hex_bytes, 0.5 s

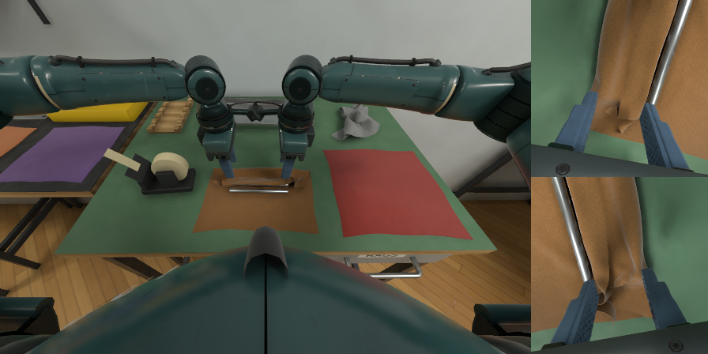R 49 347 328, -6 100 0, 0 0 100, 44. L -88 348 330, 7 100 1, 0 1 -100, 44. Base. Head 0 50. Camera 1225, 0 77 64, 100 0 0

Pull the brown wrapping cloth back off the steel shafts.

6847E177380080080098B6C37D67768008008009A6800800800800800
